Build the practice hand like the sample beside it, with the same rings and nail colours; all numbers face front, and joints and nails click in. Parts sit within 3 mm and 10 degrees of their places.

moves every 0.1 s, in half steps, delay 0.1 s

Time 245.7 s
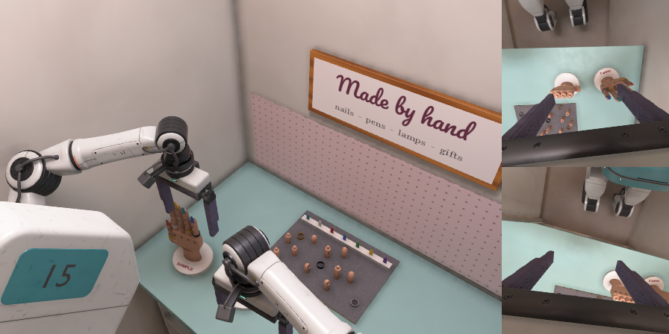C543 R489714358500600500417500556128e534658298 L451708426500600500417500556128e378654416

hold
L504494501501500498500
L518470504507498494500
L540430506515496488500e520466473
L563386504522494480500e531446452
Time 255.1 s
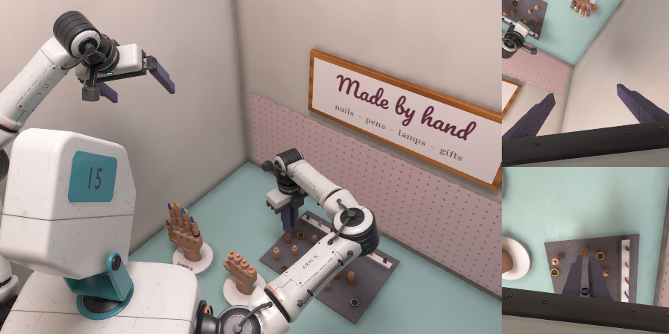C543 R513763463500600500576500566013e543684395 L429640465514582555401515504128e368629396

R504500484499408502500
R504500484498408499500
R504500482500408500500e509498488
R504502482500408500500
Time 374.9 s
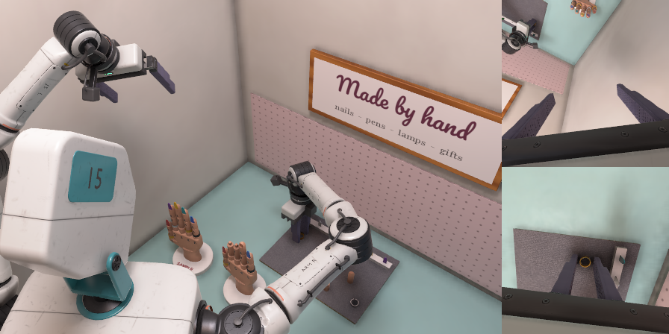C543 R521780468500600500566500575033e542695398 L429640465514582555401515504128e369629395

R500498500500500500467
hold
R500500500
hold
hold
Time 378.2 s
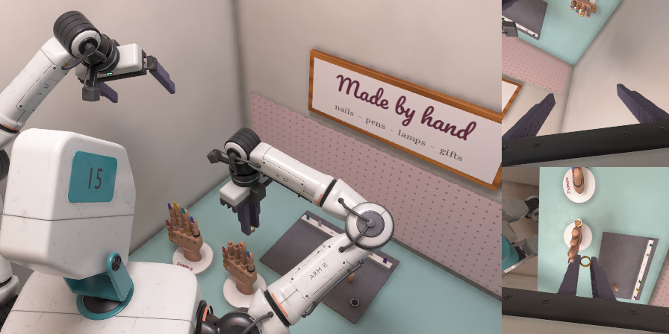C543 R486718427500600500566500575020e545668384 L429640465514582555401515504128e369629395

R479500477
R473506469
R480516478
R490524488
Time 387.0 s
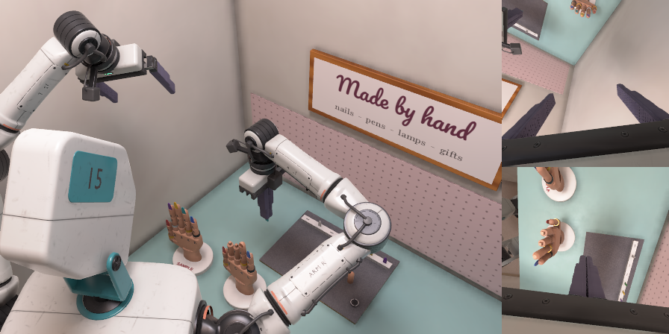C543 R495721440501600501566499575001e545671386 L429640465514582555401515504128e369630395

R454468440
R466480458
R479488475
R491496490
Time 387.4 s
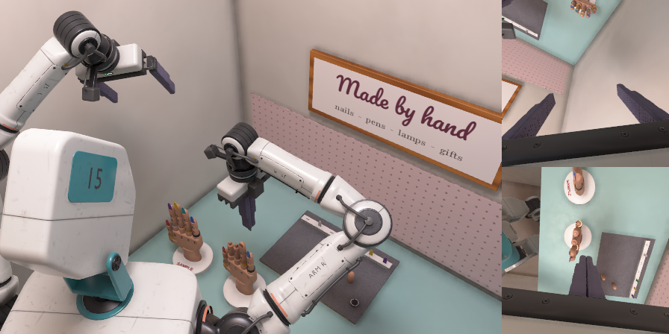C543 R485714427501600501566499575001e544666384 L429640465514582555401515504128e369629395

R497500497
hold
hold
R496498494
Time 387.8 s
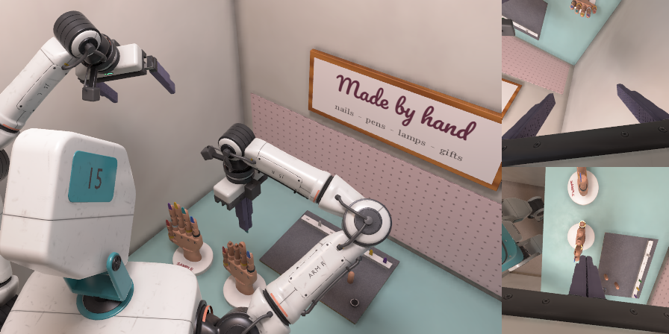C543 R484714425500600500566500576001e544666385 L429640465514582555401515504128e369629395

R490498488
R482502479
R479508475
R485516482
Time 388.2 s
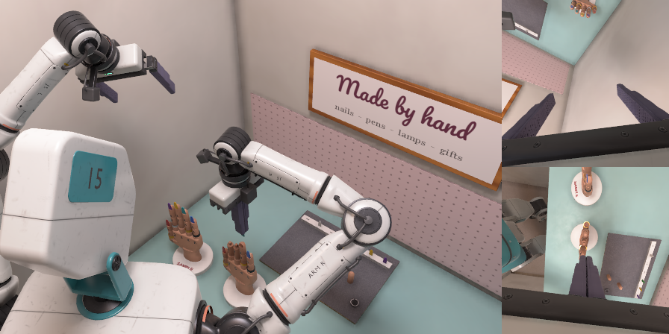C543 R481714422500600500566500575001e543665385 L429640465514582555401515504128e369629395

R493524491
R499522497
R500514500
R501510503
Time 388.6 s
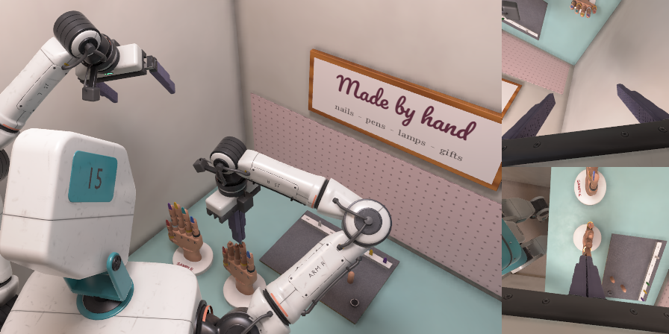C543 R479718420500600500566500576001e544666385 L429640465514582555401515504128e369629395

R503510503
R503512503
R500514500
R501520498
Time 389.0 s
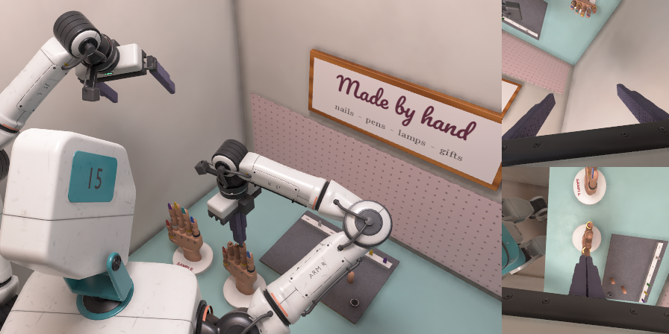C543 R480721420500600500566500576001e544667385 L429640465514582555401515504128e369629395

R501524498
hold
hold
R500506500e500494496
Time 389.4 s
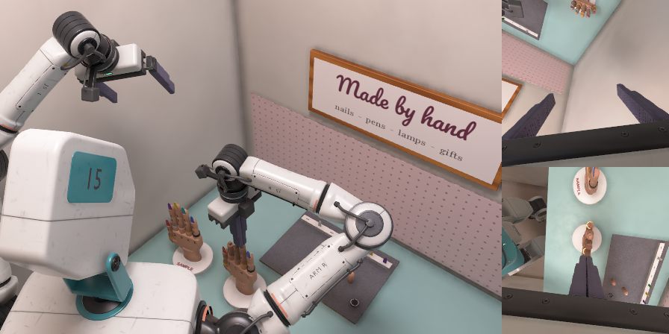C543 R479723420500600500566500575001e545668385 L429640465514582555401515504128e369629395

R500500500
R500498500
hold
hold
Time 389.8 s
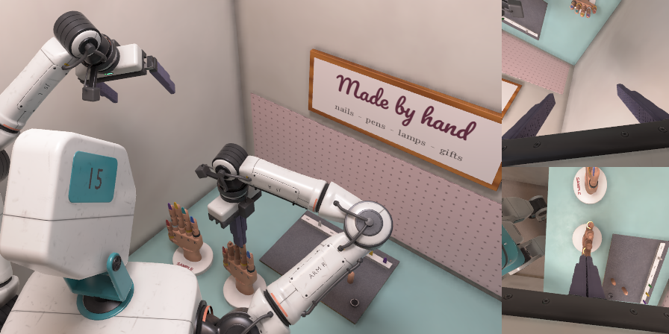C543 R480723420500600500566500575001e544667385 L429640465514582555401515504128e369630395

hold
R500498500500500500512
hold
hold
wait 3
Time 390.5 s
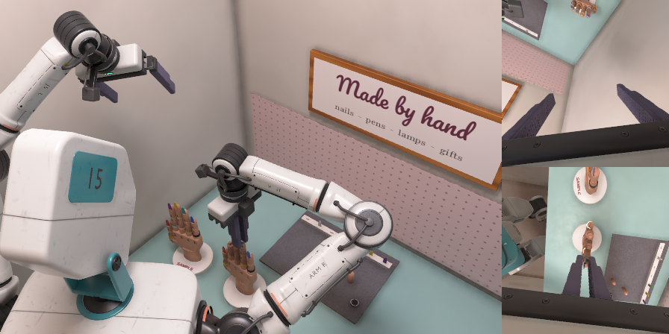C543 R480722420500600500566500575013e544667384 L429640465514582555401515504128e369630395

R500498500
R500488500
R502474501500502500515
R508462503
R517460506500504500500
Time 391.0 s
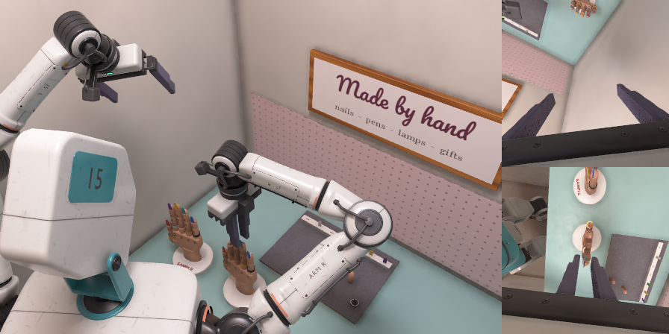C543 R480719420500600500566500575028e544666384 L429640465514582555401515504128e369630395

R541478515500516500500
R565502522500532500500
R579526523500556500500
R583540522500578500500
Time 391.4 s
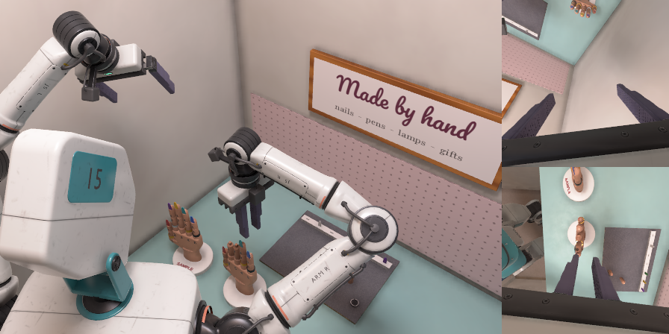C543 R488715423500600500575500566028e547668380 L429640465514582555401515504128e369630395

R578544520501588498500e529530462
R571542515501590498500e521522465
R568542512501590498500e519522466
R567544510501590498500
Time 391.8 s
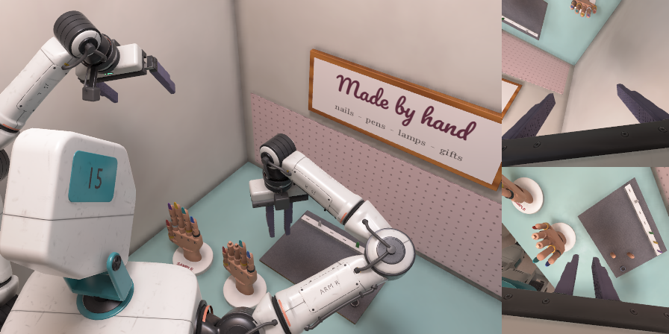C543 R506724427500600500600500507028e553675372 L429640465514582555401515504128e369629395

R565546509500592500500
R566548507500592500500
R566548505501590498500
R565548503501590498500
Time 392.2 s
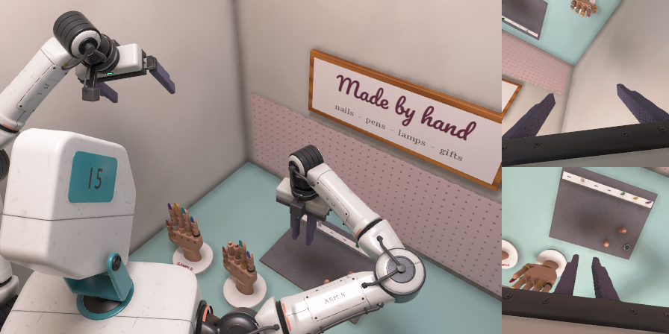C543 R521734429499600500580501440028e557682365 L429640465514582555401515504128e369630395

R564550500500590500500
R565552498500590500500
R567558497501590498500
R570562496499586497500
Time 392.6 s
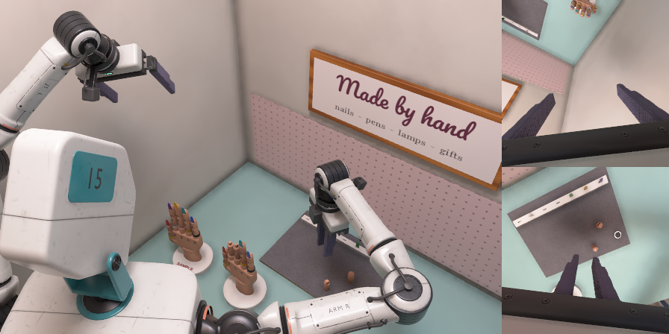C543 R536746429499600500522500402028e560688359 L429640465514582555401515504128e369630395

R568564495500568500500
R562562493500544500500
R543546494501522498500
R520528499
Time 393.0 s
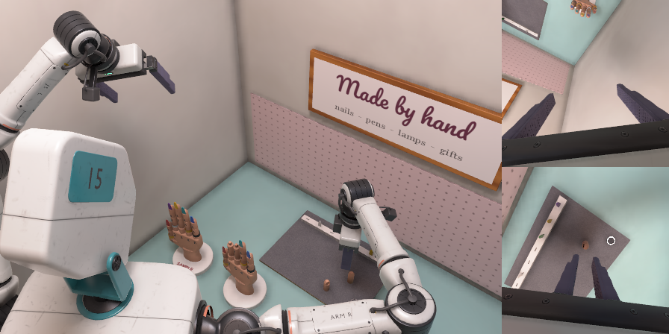C543 R551760428499600499471499404028e561693354 L429640465514582555401515504128e369630395

R509514499501502498500
hold
hold
R498500499
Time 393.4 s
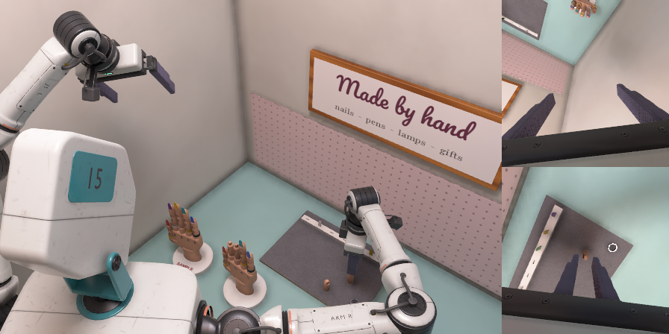C543 R554764427500600500467500406028e561694353 L429640465514582555401515504128e369630395

hold
R500506500
R500516500
R500530500
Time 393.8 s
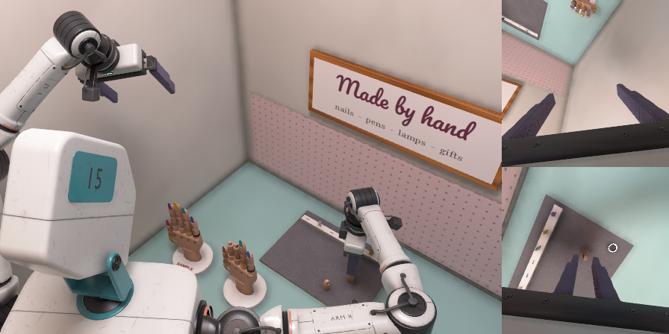C543 R554765427500600500467500406028e561694353 L429640465514582555401515504128e369630395

R500540500
R500544500e499498504
R500542500e498498506
R500532500e499500504
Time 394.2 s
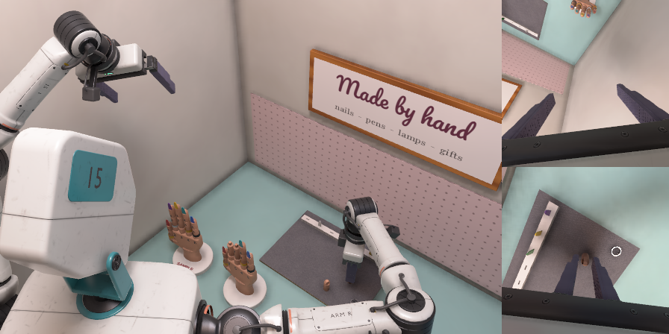C543 R553774427500600500467500406028e561694353 L429640465514582555401515504128e368629395

R500520500e499502502
Re499500502
hold
hold
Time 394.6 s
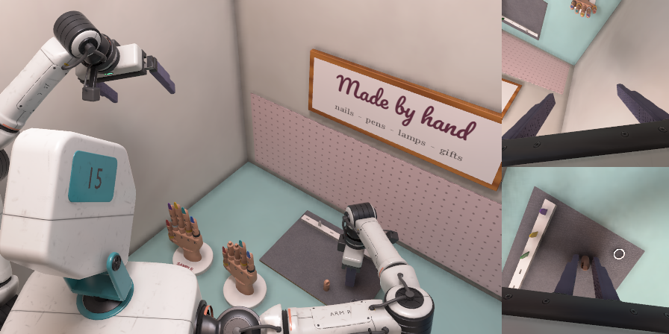C543 R553777427500600500467500406028e561694354 L429640465514582555401515504128e369629396

R500500500500500500472
hold
hold
R500502500
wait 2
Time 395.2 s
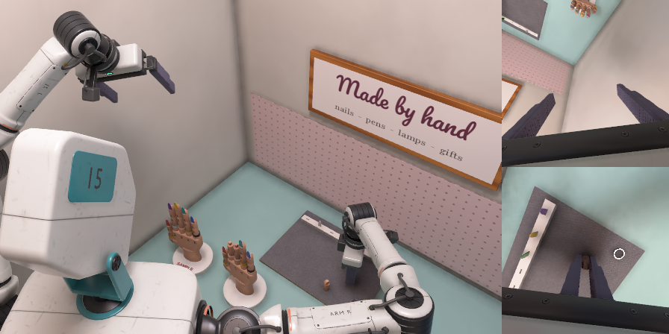C543 R553777427500600500467500406016e561694354 L429640465514582555401515504128e369629395

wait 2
R500488500
R497474501500498500500
R486450503500490500500
R470432506500476500500
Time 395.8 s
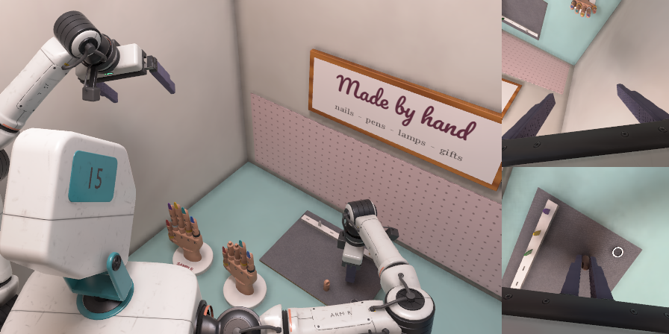C543 R553773428500600500469500405016e561694354 L429640465514582555401515504128e369629395

R454422509500450500500
R443424509497428501500
R442432508497416501500
R447442506500412500500e494476521
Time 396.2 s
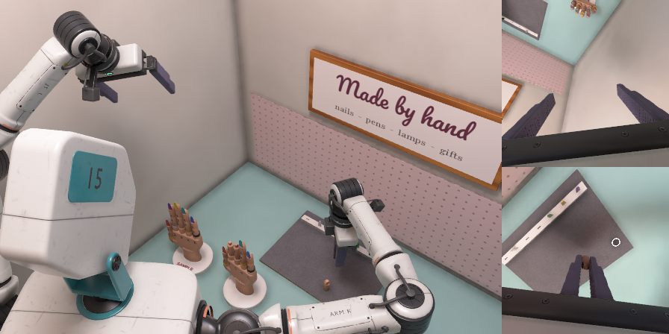C543 R542756429500600500512500401016e560691356 L429640465514582555401515504128e369629395

R447448504500412500500e494476521
R447450504499414502500e493478525
R445452503499414502500e491474524
R444452503500412500500
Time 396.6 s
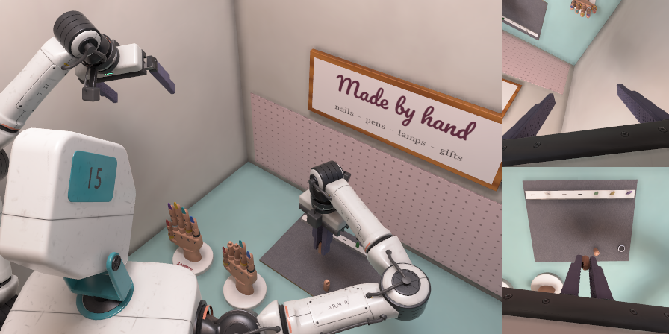C543 R530745431500600500572500430016e559686361 L429640465514582555401515504128e368629395

R442452502500412500500
R442454500499412502500
R442454500499412502500
R441456498500412500500
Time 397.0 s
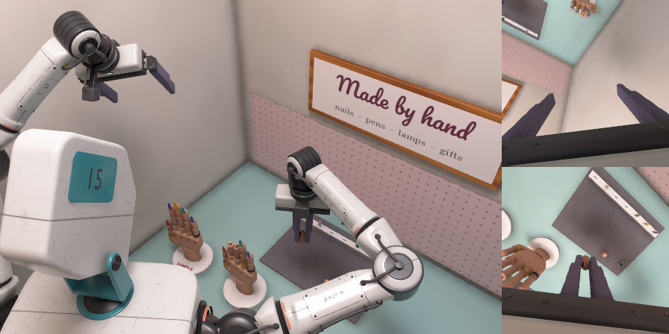C543 R517734431500600500600500491016e557681367 L429640465514582555401515504128e369630395

R437456496500412500500e480466531
R434454493497414501500
R422448491499422502500
R411446487499434502500
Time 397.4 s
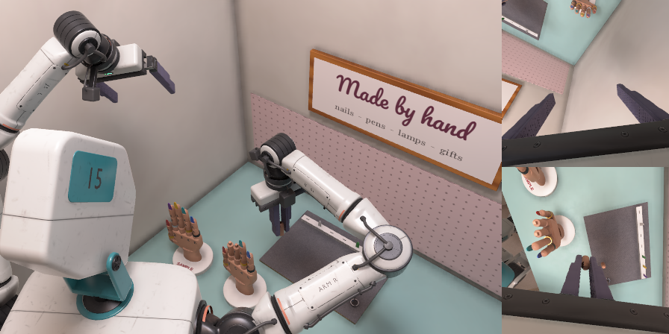C543 R503723430500600500583500555016e552674374 L429640465514582555401515504128e369629395

R404450482500458500500
R407460481500482500500e456452537
R423482482e464464527
R444504484e475482521
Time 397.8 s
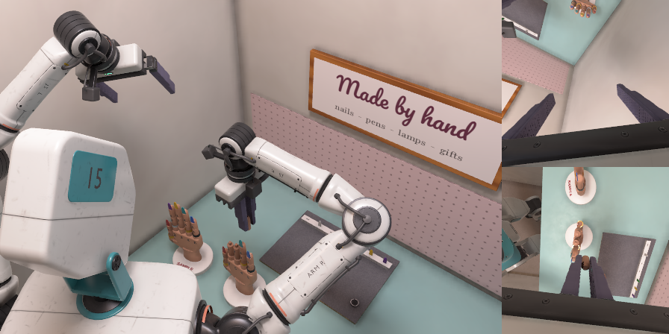C543 R482713426501600500565499576016e543664384 L429640465514582555401515504128e369629395

R469518491e490496511
R488522498
R496516499499500502500
hold
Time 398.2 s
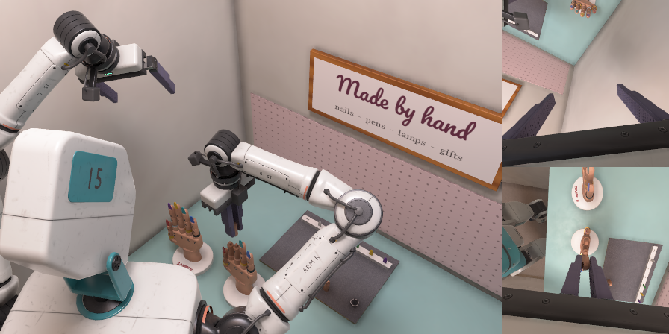C543 R476717424500600500566500575016e540662387 L429640465514582555401515504128e369629395

hold
hold
R501514503
R501528503
R502538501
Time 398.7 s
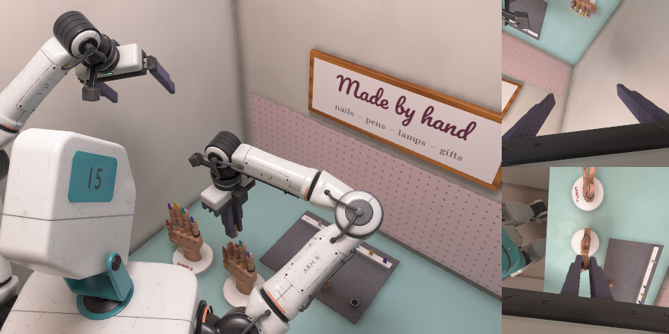C543 R476718424500600500566500576016e540663387 L429640465514582555401515504128e369629395

R500540500
R500532500
R500520500
R500514500
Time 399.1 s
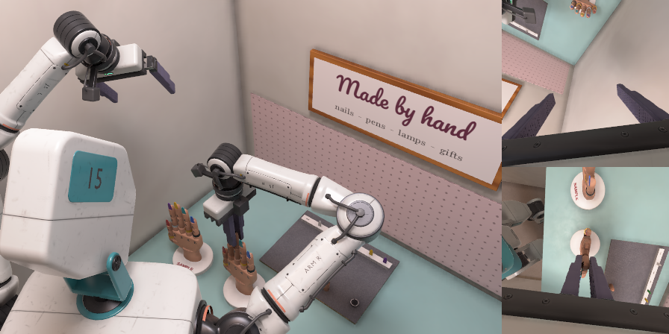C543 R476726425500600500566500576016e542666388 L429640465514582555401515504128e369629395

R500514500
R500520500500502500500
R500524500
R500532500
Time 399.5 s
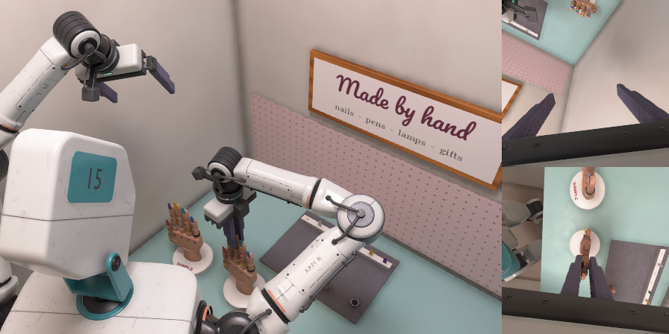C543 R476728425500600501566500575016e542667388 L429640465514582555401515504128e369629395

R500536500
R500530500
hold
R502516501
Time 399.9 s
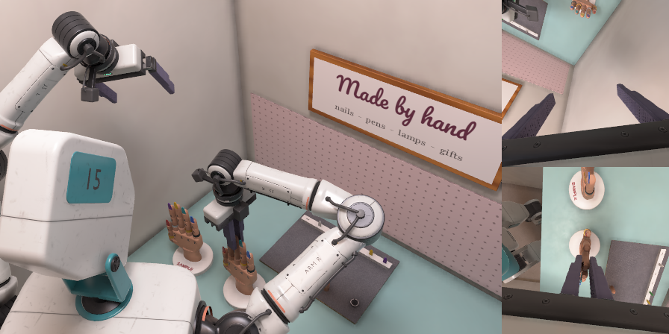C543 R476730425500600501566499575016e542668389 L429640464514582555401515504128e368629396

R502504501
R503502499
R501502498
Re498492499
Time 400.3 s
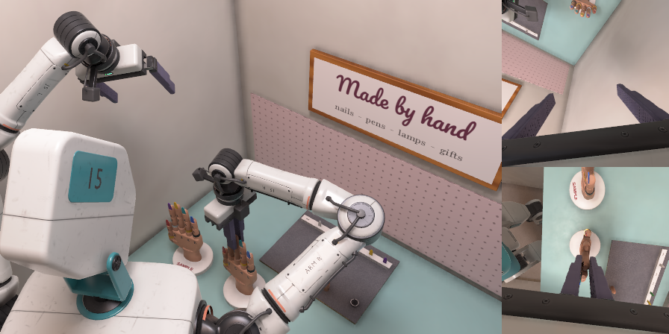C543 R476730425499600500566500575016e542668388 L429640465514582555401515504128e369630396

hold
hold
R500502500498500499510
hold
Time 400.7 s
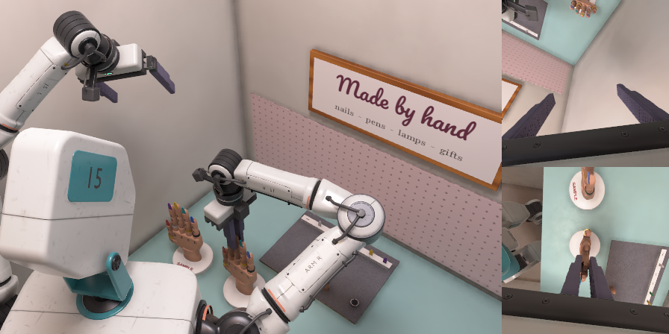C543 R476730425500600501566500575016e542667388 L429640465514582555401515504128e368629395

hold
hold
R500498500
R500486500
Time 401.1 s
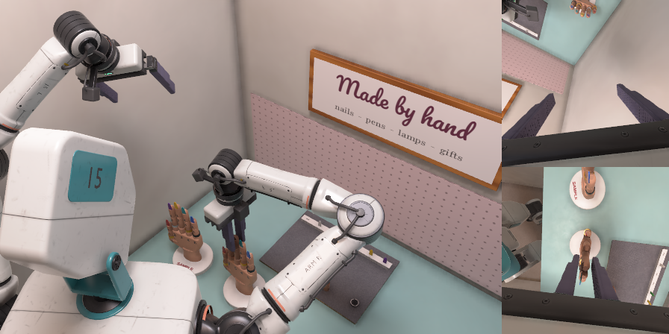C543 R476730425500600500566500575026e542667388 L429640465514582555401515504128e368629395

R500470500
R500450500
R504436501500500500490
R517442506
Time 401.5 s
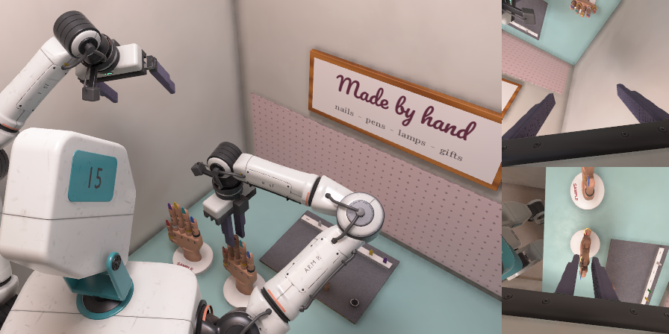C543 R476723425500600500566500575026e541665388 L429640465514582555401515504128e368629396

R533462514
R561488527
R584512537e529526472
R598532540500498500500e535536468
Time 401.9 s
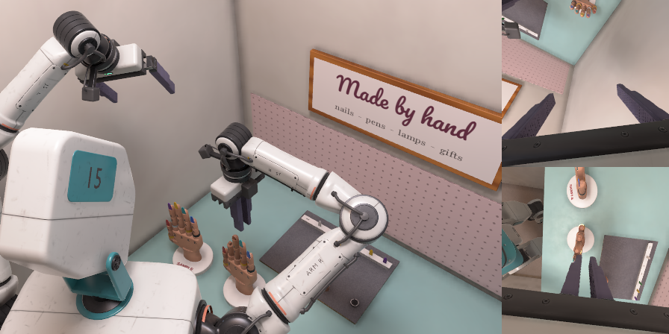C543 R484714428500600500566500575016e543665385 L429640465514582555401515504128e368629396

R603542538e534542470
R606550537e530540471
R605556534
R604558530
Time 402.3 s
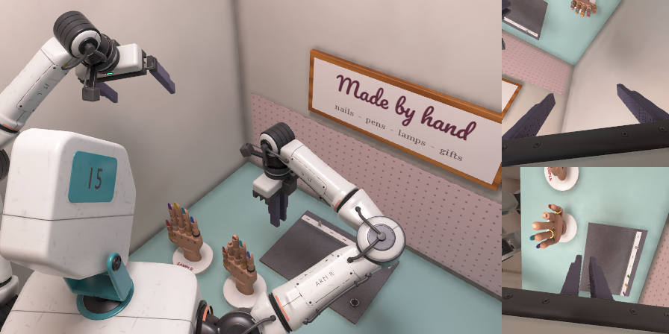C543 R507723436499600500566501575016e551673378 L429640465514582555401515504128e369630395

R603560527
R603562527501498498500
R602562523
R601564520
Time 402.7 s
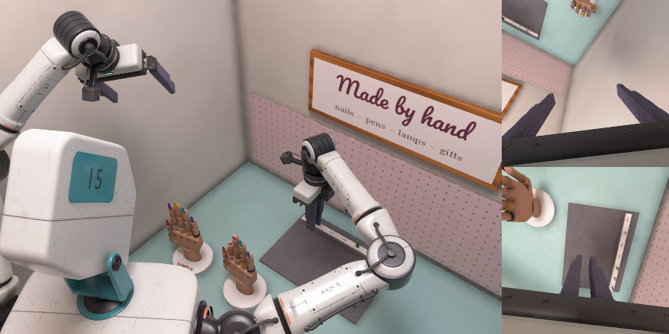C543 R530737442499600499565501576016e555682373 L429640465514582555401515504128e369630395

R602566518e506516489
R601566516
R599564515
R589562512
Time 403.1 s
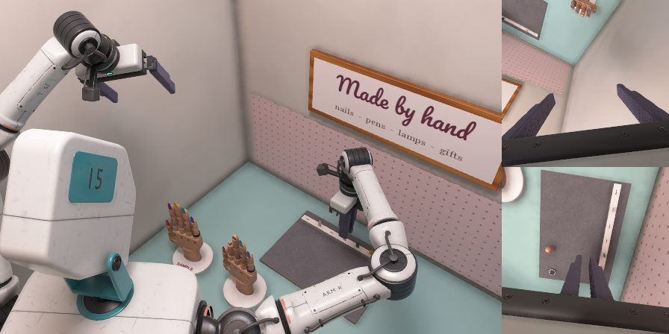C543 R553751446499600499565501576016e556686371 L429640465514582555401515504128e369630395

R574552508
R551536506
R530522505
R511510504
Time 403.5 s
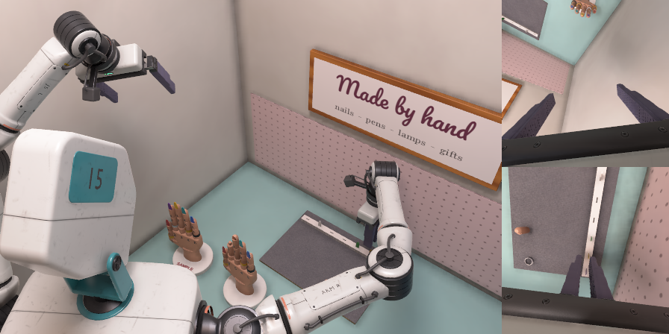C543 R570763447499600499565501576016e556690374 L429640465514582555401515504128e369630395

hold
hold
hold
R500508500
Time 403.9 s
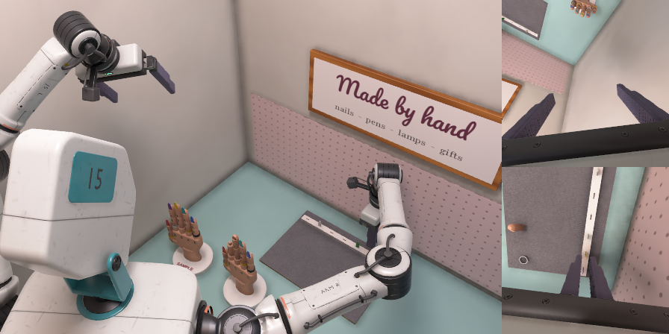C543 R571764447500600500565501576016e556690375 L429640465514582555401515504128e369630395

R500520500500498500500
R500534500
R500544500
R500538500
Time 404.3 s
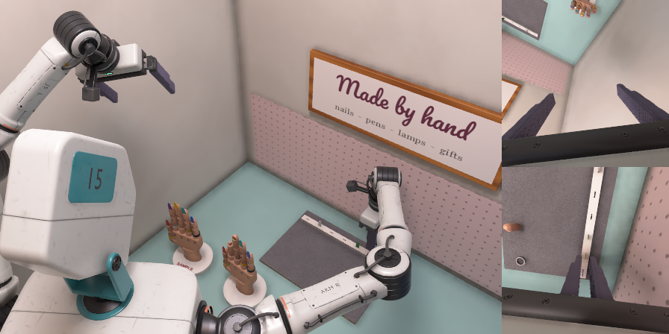C543 R571768447500600499564501577016e556692375 L429640465514582555401515504128e369630395

R500524500
R500512500
hold
hold
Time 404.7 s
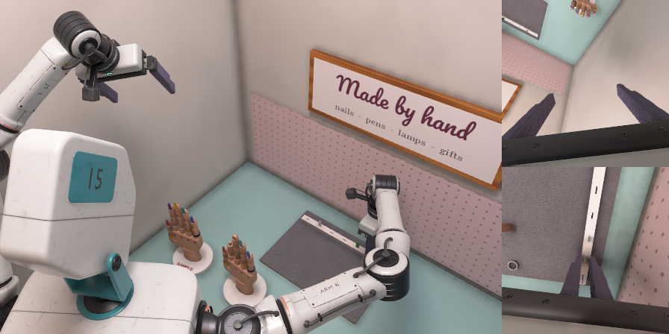C543 R571774447500600499564501577016e555694376 L429640465514582555401515504128e369630395

R499498502502500501484
hold
R500500500
hold
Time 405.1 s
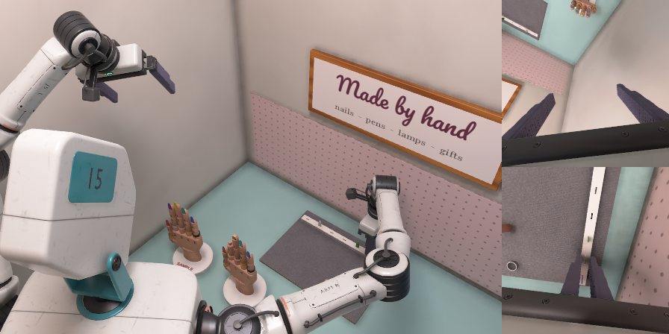C543 R571774448500600500564500577016e556694375 L429640465514582555401515504128e369630395

hold
hold
hold
hold
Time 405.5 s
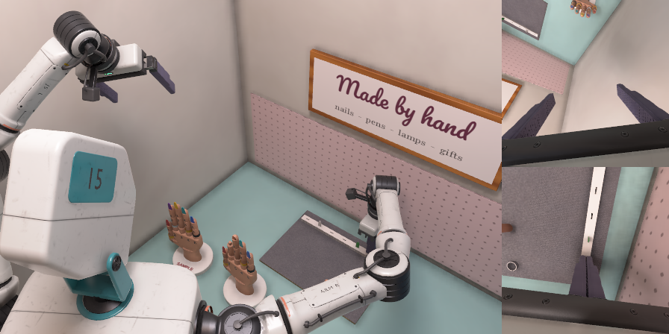C543 R571774448500600500564500577001e556694375 L429640465514582555401515504128e369630395

R500488500
R498472499
R485450499
R467432496e503472486
